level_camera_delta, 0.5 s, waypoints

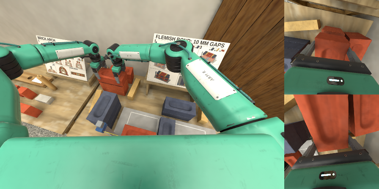R -160 536 520, 0 100 -1, 27 1 96, 102. L -313 537 563, 0 100 -1, 27 1 96, 102. Base. Head -1 56. Camera 737, 0 83 55, 100 0 0

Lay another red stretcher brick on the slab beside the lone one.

R605427389501499500490 L605427389501500500490 B500500500
